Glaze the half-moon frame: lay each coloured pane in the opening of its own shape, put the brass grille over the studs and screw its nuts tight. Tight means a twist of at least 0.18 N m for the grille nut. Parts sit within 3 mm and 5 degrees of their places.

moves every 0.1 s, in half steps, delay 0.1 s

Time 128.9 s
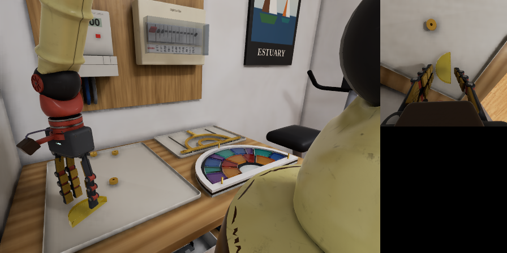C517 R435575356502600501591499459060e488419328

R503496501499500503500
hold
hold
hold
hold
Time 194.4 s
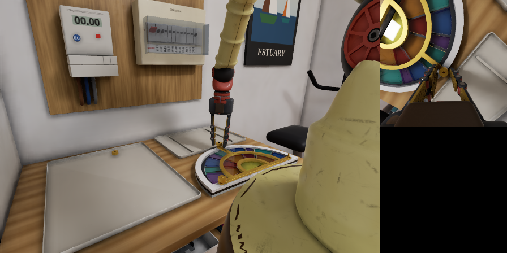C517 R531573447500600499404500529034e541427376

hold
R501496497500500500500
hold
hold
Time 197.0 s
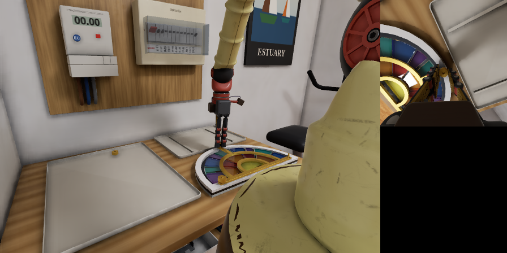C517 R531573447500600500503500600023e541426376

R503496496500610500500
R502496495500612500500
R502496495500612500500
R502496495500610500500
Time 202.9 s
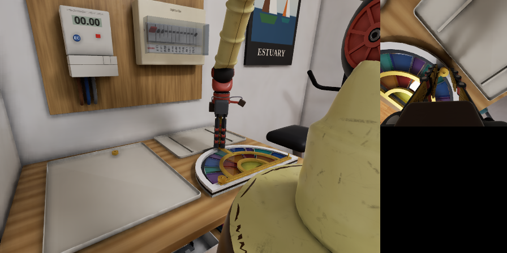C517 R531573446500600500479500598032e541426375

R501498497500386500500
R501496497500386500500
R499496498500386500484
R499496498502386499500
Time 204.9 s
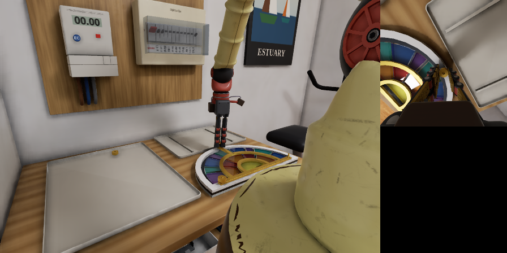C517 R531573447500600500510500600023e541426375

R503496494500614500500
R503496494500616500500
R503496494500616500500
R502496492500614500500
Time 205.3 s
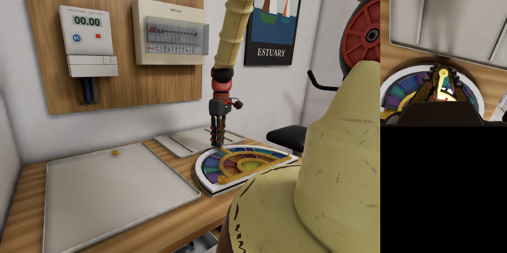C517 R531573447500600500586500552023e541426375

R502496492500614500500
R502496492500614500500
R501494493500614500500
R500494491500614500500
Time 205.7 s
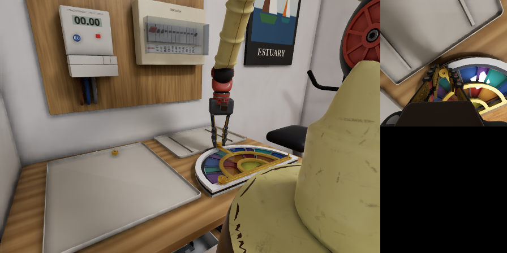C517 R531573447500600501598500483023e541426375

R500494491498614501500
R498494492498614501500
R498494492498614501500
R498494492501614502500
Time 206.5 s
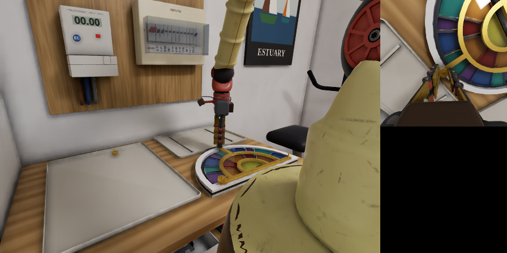C517 R532573447501600500475500403023e541427375

R497494495501614502500
R498494496501614502500
R498494496501608502515
R498494496500570500509
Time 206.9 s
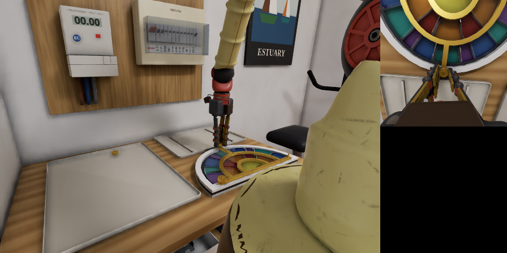C517 R531574446500600500413500451023e541426375

hold
R499494498
hold
hold
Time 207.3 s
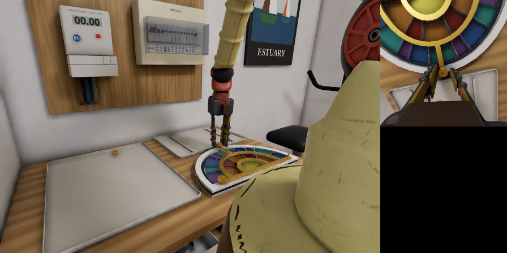C517 R531573446501600500408501461038e541427375

hold
hold
hold
hold
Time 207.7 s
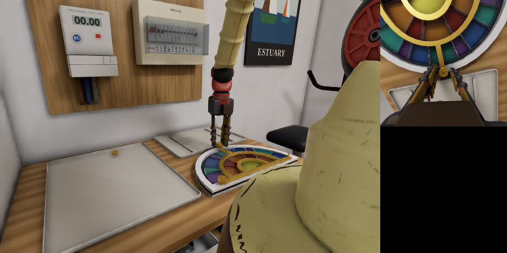C517 R531573446501600500408500461032e541427375

hold
hold
R501496497500456500500
R501496497500412500500
R501496497500390500500
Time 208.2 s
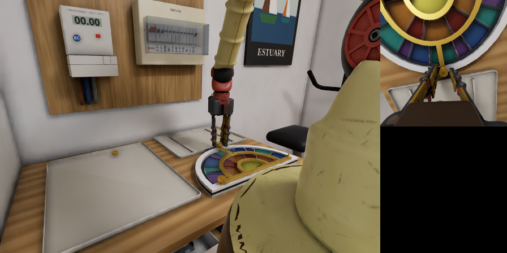C517 R531573446501600500424500436032e541427375

R500496496500388500500
R500496496500388500500
R499496498500388500500
R499496498500388500500
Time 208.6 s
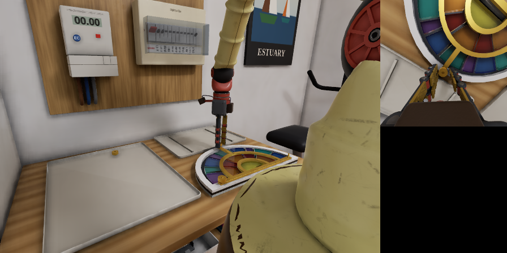C517 R531573446501600500494500400032e541426375

R501496497500388500500
R501496497500388500500
R501496497500388500500
R501496497500388500500
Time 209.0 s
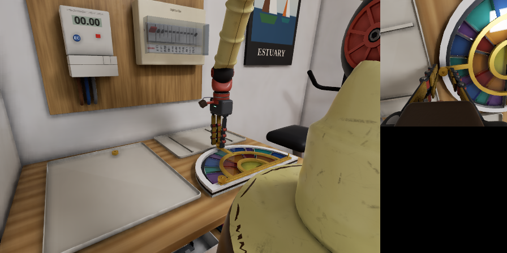C517 R531573446500600500560500420032e541426375

R501496497500388500500
R501496497500390500500
R501496497499390498500
R501496497499388498500
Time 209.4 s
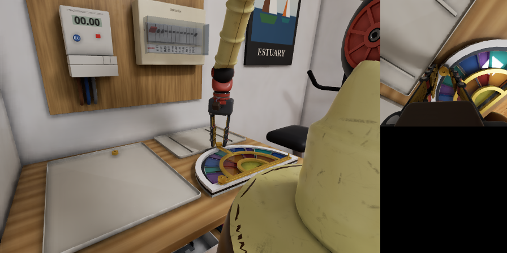C517 R531573446500600500600500497032e541426375

R499496498500388500500
R501496497500388500500
R501496497500388500500
R501496497500388500500
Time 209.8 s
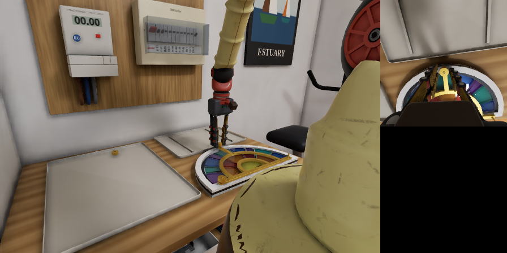C517 R531573446500600500571500571032e541426375

R501498497500388500500
R501498497500388500500
R501496497500388500500
R501496497500388500500
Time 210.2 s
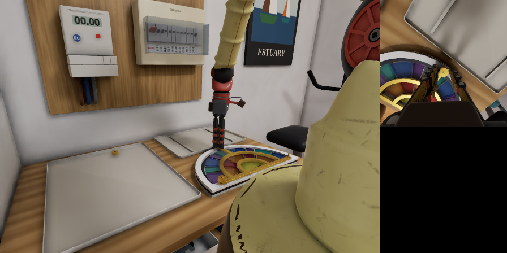C517 R531573446500600500498500600032e541427375

R501496497500388500484
R500496496500390500500
R499496498500396500500
R501496497500432500500
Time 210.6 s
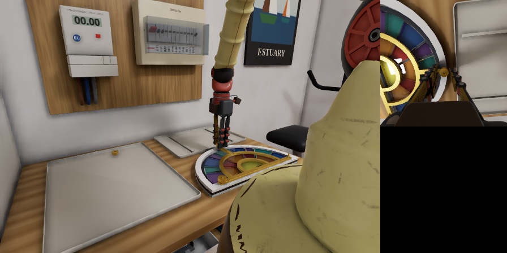C517 R531573446500600500428501569032e541427375

R501496497
hold
hold
hold
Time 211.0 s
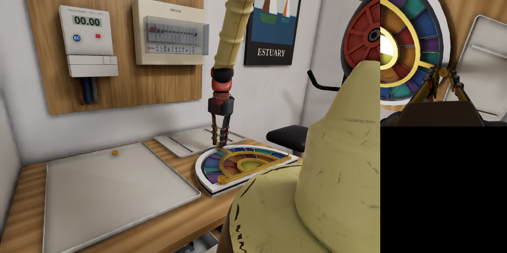C517 R531573447500600500420500560024e541427375

hold
R502496495500544500500
R502496495500590500500
R502496495500612500504
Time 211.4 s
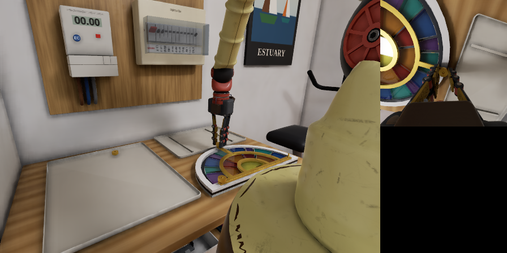C517 R531573447500600500442500581023e541427375

R502496495500614500500
R502496495500614500500
R502496495502614499500
R502496495502614499500
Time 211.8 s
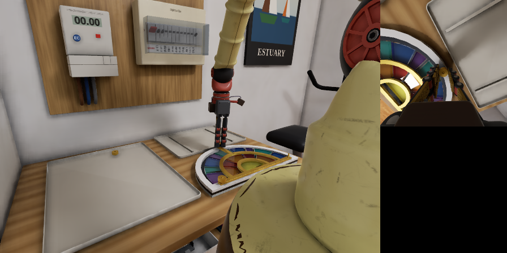C517 R531573447500600500508500600023e541427375

R501496493500614500500
R501496493500614500500
R501496493500614500500
R501496493501614502500
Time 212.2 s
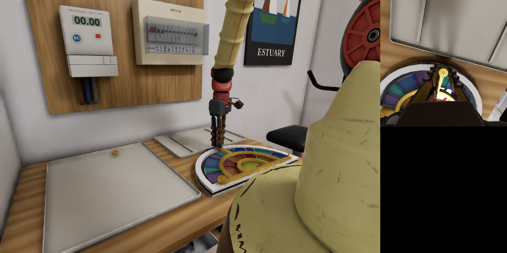C517 R531573447501600500577499563023e541427375

R501496493501614502500
R499496494500614500500
R499496494498614501500
R499496494498614501500
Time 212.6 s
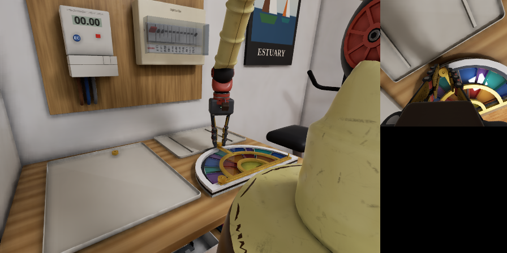C517 R531573447501600501599499488023e541426375

R499496494499614503500
R499494494501614502500
R497494495501614502500
R498494496501614502500
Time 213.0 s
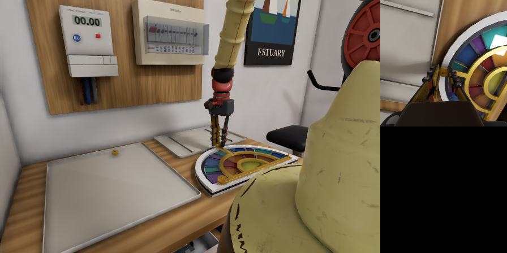C517 R531573447501600500552500414023e541426375

R498494496501614502500
R498494496501614502500
R498494496501614502500
R498494496501614502500
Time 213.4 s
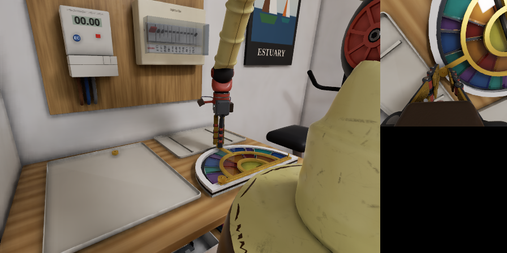C517 R531573446501600500484500401023e541427375

R498494496500614500500
R500494496500614500500
R501494497502606499514
R501494497502570499509
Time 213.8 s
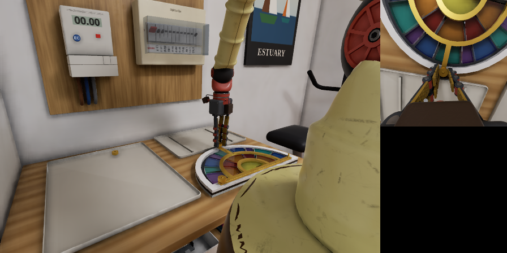C517 R531573446500600500418500443023e541427375

hold
hold
hold
hold
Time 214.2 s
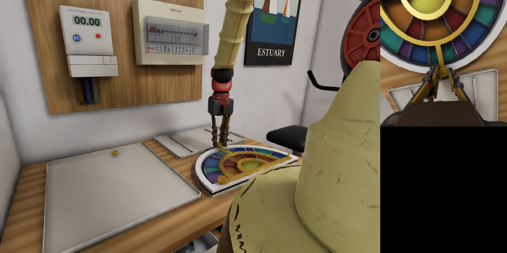C517 R531573446501600500408501461031e541426375

hold
hold
hold
R501496497500454500500
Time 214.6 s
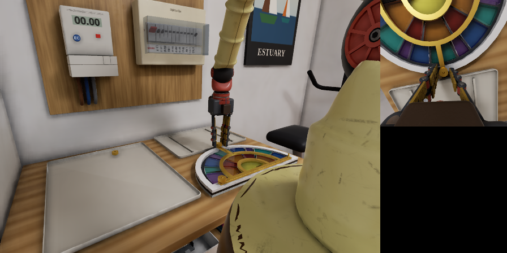C517 R531573446501600500408501461032e541427375

R500496496500410500500
R500496496500388500500
R501496497500386500500
R501496497500386500500
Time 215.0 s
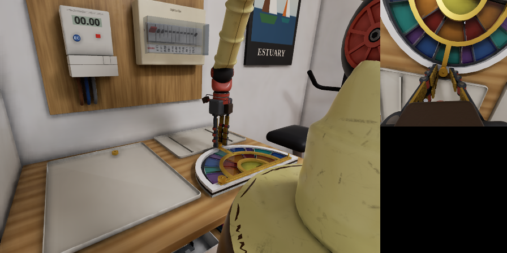C517 R531573446501600500456501410032e541426375

R501496497498386501500
R501496497498386501500
R499496498500386500500
R501496497500386500500
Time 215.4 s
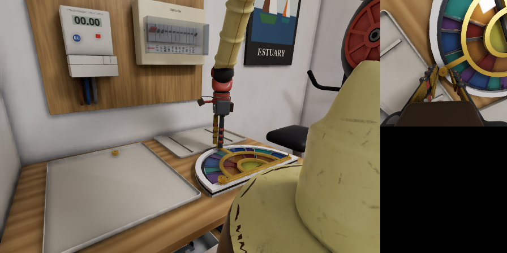C517 R531573446500600500526500404032e541427375

R501496497500386500500
R501496497500386500500
R501498497500386500500
R501496497500386500500
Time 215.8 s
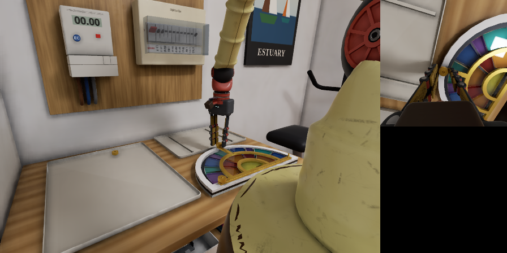C517 R531573446500600500593500463032e541427375

R501496497500386500500
R501496497500386500500
R501496497500386500500
R501496497500386500500
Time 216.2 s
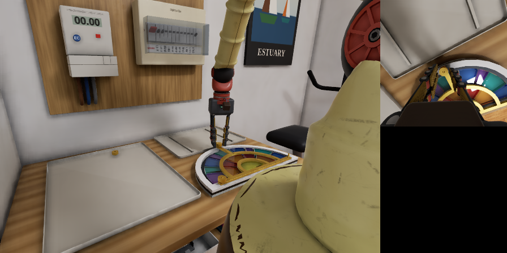C517 R531573446500600500594500533032e541427375

R499496498502386499500
R499496498502386499500
R501496497500386500500
R501496497500386500500
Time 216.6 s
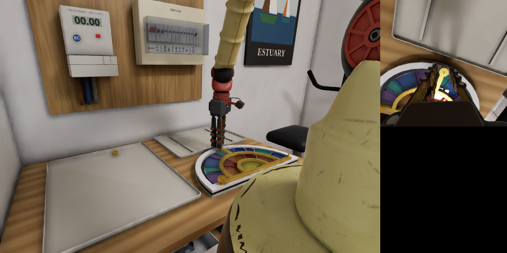C517 R531573446500600500530500595032e541427375

R501496497500386500500
R500496496500386500500
R501496497500386500500
R501496497500386500500
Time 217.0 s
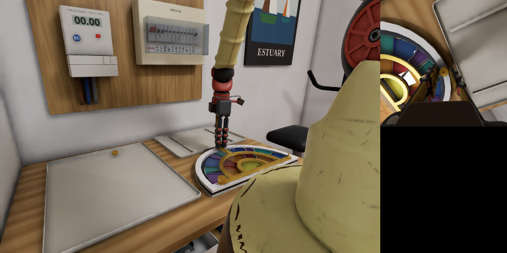C517 R531573446500600500451500587032e541427375

R501496497500386500484
R501496497502386499500
R501496497502392499500
R500496496500430500500
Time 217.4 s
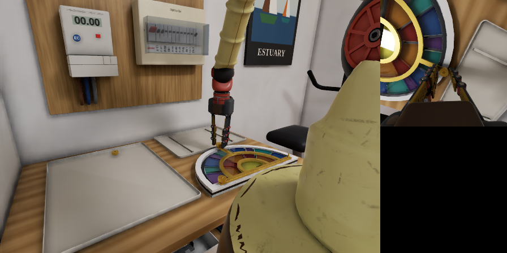C517 R531573446500600500406500533032e541426375

hold
R499498498500496500500
hold
R501496497
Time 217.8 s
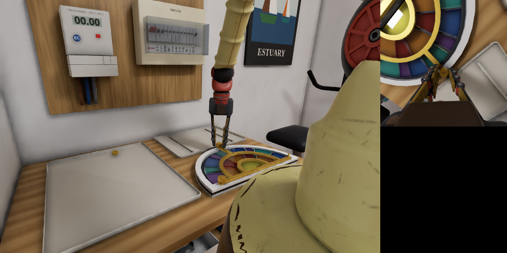C517 R531573446500600500401500512024e541427375

hold
hold
R501496497500546500500
R501496497500592500504
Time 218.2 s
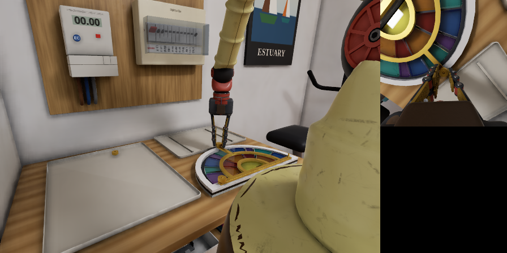C517 R531573446500600500403500524023e541427375

R501496497500614500500
R501496497500614500500
R501496497500614500500
R503496496502614499500
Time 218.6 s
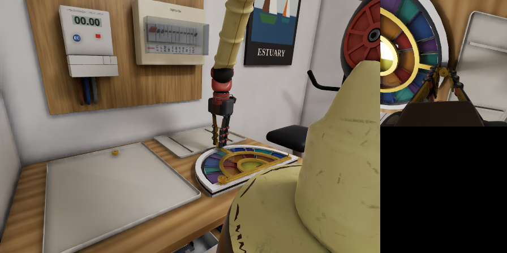C517 R531573446500600500442501582023e541427375

R503496496502614499500
R503496496500614500500
R502496495501614502500
R502496495501614502500
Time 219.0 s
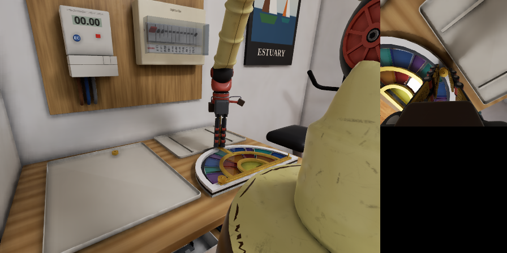C517 R531573447500600500530500595023e541427375

R502496495500614500500
R502496495500614500500
R502496495500614500500
R501496493500614500500
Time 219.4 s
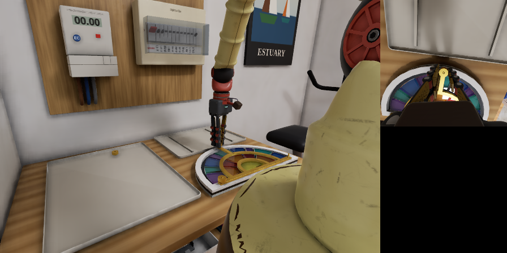C517 R531573447500600500585500552023e541427375

R501496493500616500500
R501496493500616500500
R501496493500614500500
R501496493500614500500
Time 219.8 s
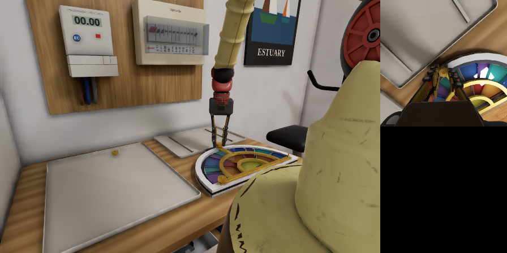C517 R531573447500600501593500463023e541427375

R499496494500614500500
R499496494500614500500
R499494494501614502500
R499494494501614502500
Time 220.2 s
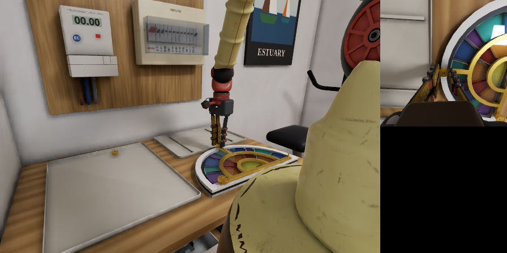C517 R532573447501600500536500407023e541427375

R497494495501614502500
R497494495501614502500
R497494495501614502500
R498494496501614502500
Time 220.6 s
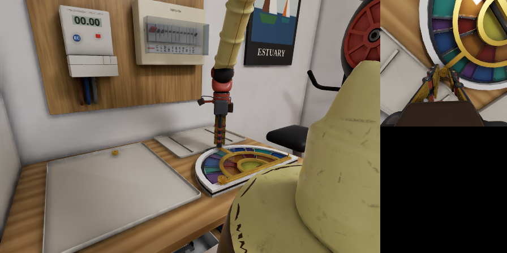C517 R532573446501600500465500406023e541427375

R498494496501614502500
R498494496502606499514
R498494496502568499509
R498494496501528502500
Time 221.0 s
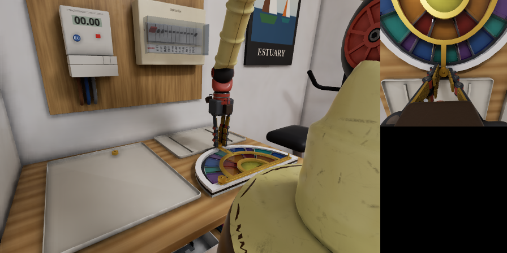C517 R531573446501600500410501457023e541427375

hold
hold
hold
hold
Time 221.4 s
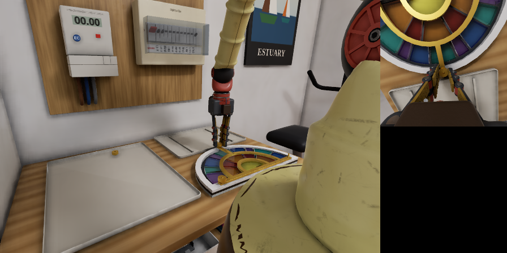C517 R531573446500600500408500462032e541426375

hold
R502498499
hold
hold
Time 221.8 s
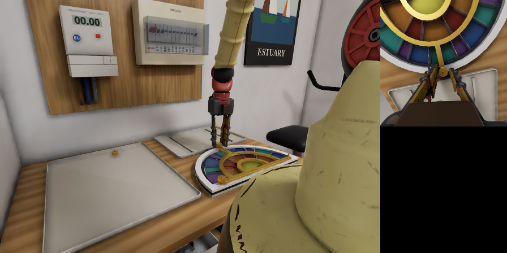C517 R531573446500600500408500462032e541427375

hold
R501496497500454500500
R501496497500410500500
R501496497500390500500
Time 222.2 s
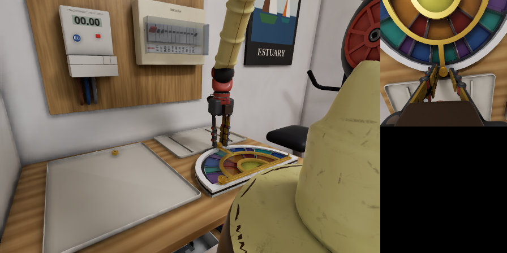C517 R531573446500600500430500428032e541427375

R501496497502388499500
R501496497502388499500
R500496496500388500500
R500496496499388498500
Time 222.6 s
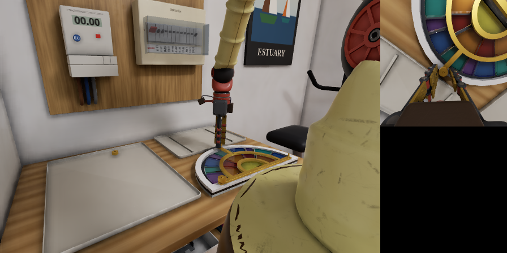C517 R531573446500600500494500400032e541427375

R501496497500388500500
R499496498500388500500
R501496497500390500500
R501496497500390500500
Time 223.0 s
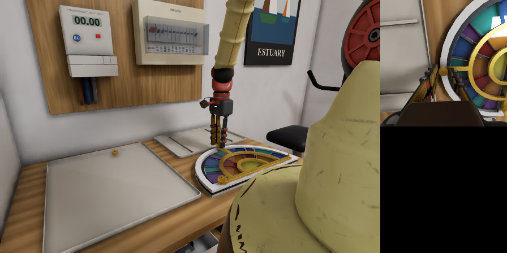C517 R531573446500600500574500433032e541427375

R501496497500388500500
R501496497500388500500
R501496497499388498500
R501496497499388498500
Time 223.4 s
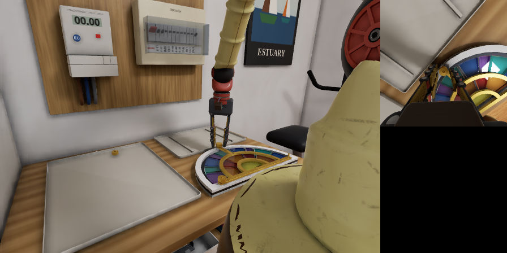C517 R531573446500600500600500498032e541427375

R499496498500388500500
R501496497500388500500
R501496497500388500500
R501496497500388500500
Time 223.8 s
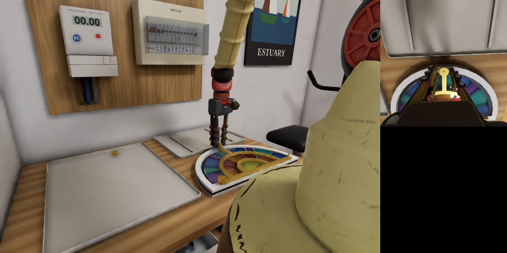C517 R531573446500600500571500571032e541427375

R501496497500388500500
R501496497500388500500
R501496497500390500500
R501496497500390500500
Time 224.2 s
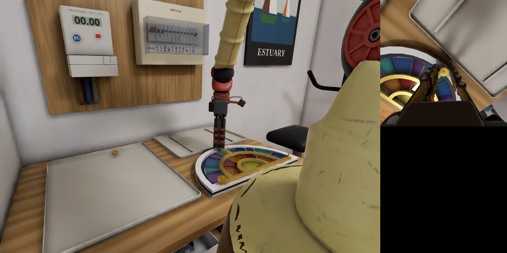C517 R531573446500600500489500599032e541427375

R499496498500388500468
R499496498500388500500
R501496497500396500500
R501496497500432500500
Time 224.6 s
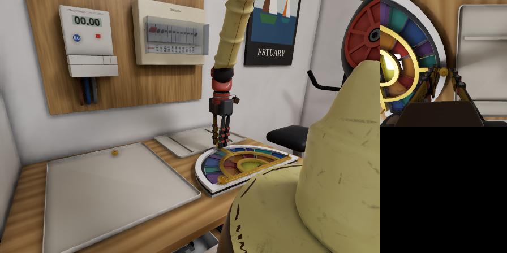C517 R531573447500600500423500564024e541427375

hold
hold
hold
hold
